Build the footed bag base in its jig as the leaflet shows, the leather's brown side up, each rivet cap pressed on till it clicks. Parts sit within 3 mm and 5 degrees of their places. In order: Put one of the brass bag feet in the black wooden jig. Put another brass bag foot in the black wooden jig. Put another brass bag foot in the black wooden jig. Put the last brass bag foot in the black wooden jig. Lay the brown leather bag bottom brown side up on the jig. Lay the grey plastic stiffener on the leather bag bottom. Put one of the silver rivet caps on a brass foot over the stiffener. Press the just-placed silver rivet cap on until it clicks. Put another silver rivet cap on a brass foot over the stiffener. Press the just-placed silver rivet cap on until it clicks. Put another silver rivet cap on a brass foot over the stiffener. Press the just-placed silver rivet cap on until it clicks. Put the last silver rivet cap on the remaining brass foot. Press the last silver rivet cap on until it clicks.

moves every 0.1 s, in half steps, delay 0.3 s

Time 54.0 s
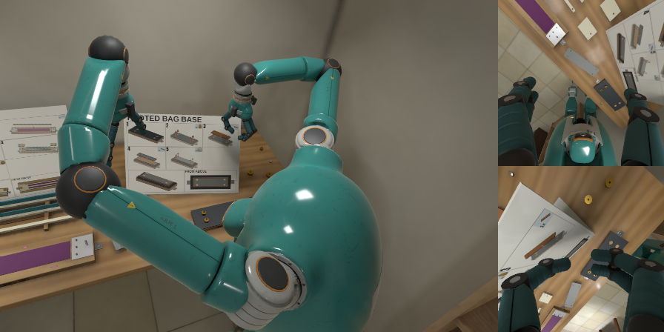C542 R513663472500600500581500442026t500478630i512521631m488521631e584607496 L439631401500600500536500593126t500575645i512426647m488426647e451598332

R520488580502538499500
R520496580500540500500
R518508581500538500500
R517516584502538499500
R515526585502538499500
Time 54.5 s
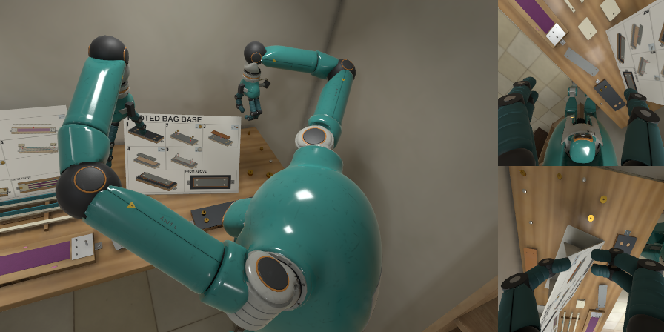C542 R519655492500600500556500417026t500478630i512521631m488521631e593604492 L439631401500600500536500593126t500575645i512426647m488426647e451598332

R516532586502538499500
R516536586502538499500
R516534586503538501500
R516534586503538501500
R516536586502538499500
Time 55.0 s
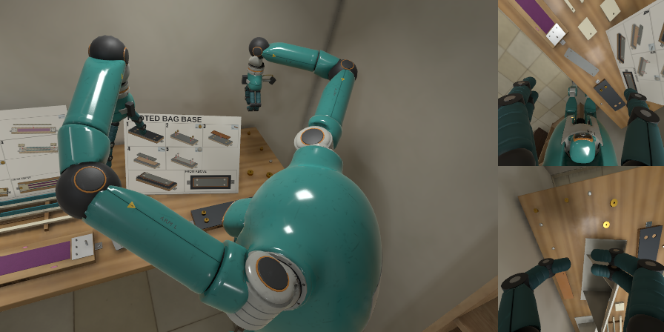C542 R524661517501600499519499402026t500478630i512521631m488521631e593605492 L439631401500600500536500593126t500575645i512426647m488426647e451598332

R514536587502538499500
R513536585502538499500
R515536585503538501500
R517538584503536501500e455522516
R514546570502530499500
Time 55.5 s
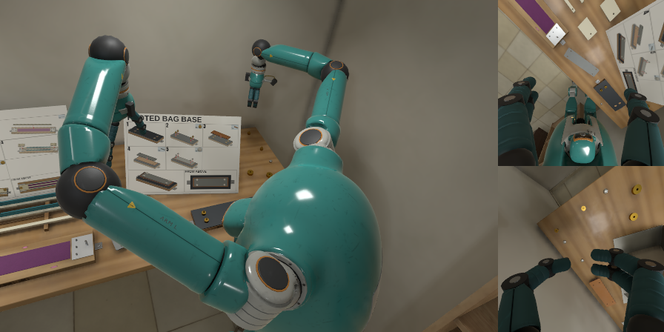C542 R527670538500600499487499401026t500478630i512521631m488521631e588608495 L439631401500600500536500593126t500575645i512426647m488426647e451598332

R507556553502524499500
R505564533502514499500
R502566516503508501500
R502566506
R500568500500500500500
